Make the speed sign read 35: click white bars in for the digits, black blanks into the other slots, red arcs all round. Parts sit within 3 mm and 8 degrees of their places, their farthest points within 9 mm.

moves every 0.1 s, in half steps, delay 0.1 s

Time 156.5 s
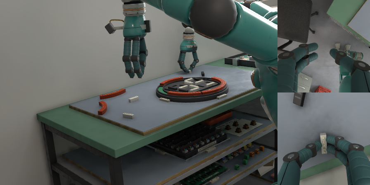C516 R554609716495600498406494466007t500488645i512512647m488512646e625540687 L495558501498600494534506594023t500521645i512480646m488480646e537519444

R501474488
R506466472500498500500
R510462450500494500500
R513464425500490500500
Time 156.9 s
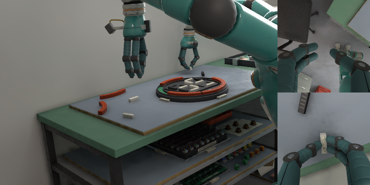C516 R555603710494600498407494464007t500488645i512512647m488512646e629537686 L495558501498600494534506594023t500521645i512480646m488480646e537519444

R515470409500488500500
R516478405500488500500
R516486405498488499500
R515490402498488499500
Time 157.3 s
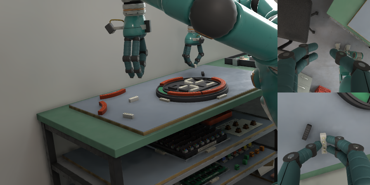C516 R559598690494600498411494456007t500488645i512512647m488512646e636534685 L495558501498600494534506594023t500521645i512480646m488480646e537519444

R515494402500486500500
R515496402500486500500
R515500402498488499500
R515502402498488499500
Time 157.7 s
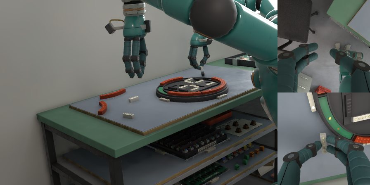C516 R562597668495600498415494447007t500488645i512512647m488512646e638532685 L495558501498600494534506594023t500521645i512480646m488480646e537519444

R515504402498486499500
R514506403498486499500
R514510411498488499500
R512512427500492500500e472498501
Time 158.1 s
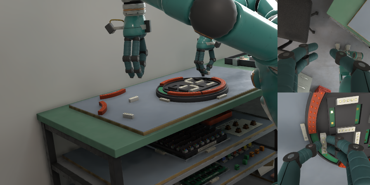C516 R566598647496600497421495439007t500488645i512512647m488512646e633533685 L495558501498600494534506594023t500521645i512480646m488480646e537519444

R509512447499494502500
R504510468
R503508482498496499500
hold
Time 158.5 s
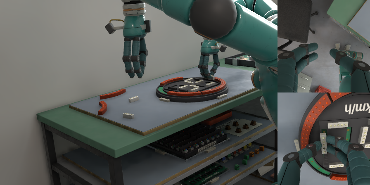C516 R567600639495600496423494436007t500488645i512512647m488512646e629533685 L495557501498600494534506594023t500521645i512480646m488480646e537519444

hold
hold
R497510500497502498500
R496518499495504496500
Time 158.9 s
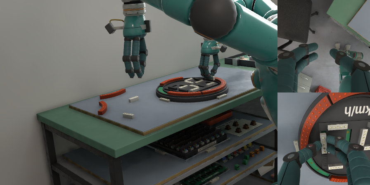C516 R567601639496600495423494436007t500488645i512512647m488512646e629533685 L495557501498600495534506594023t500521645i512480646m488480646e537519444

R497518498
R498514499
R500510500
R500506500
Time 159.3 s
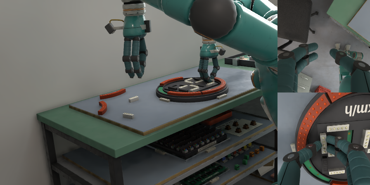C516 R567604639497600494422494437007t500488645i512512647m488512646e628534686 L495558501498600494534506594023t500521645i512480646m488480646e537519444

hold
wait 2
Rt500508497i500493498m500494498
Rt500499500i500499500m500499500
Rt500499500i500501500m500502500
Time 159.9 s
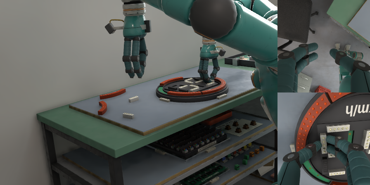C516 R567604639497600494422494437008t500487646i512512647m488512647e628534686 L495558501498600494534506594023t500521645i512480646m488480646e537519444

Rt500498500i500503500m500503500
Rt500497500i500504500m500504500
Ri500504500m500504500
Rt500497500m500502500
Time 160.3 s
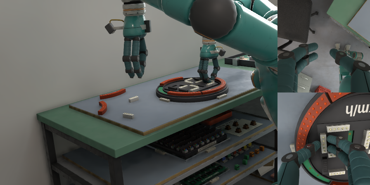C516 R567604639497600494422494437015t500484646i512516647m488516647e628534686 L495558501498600494534506594023t500521645i512480646m488480646e537519444

Rm500501500
hold
hold
R500494500502500497500
R500482500506500495500
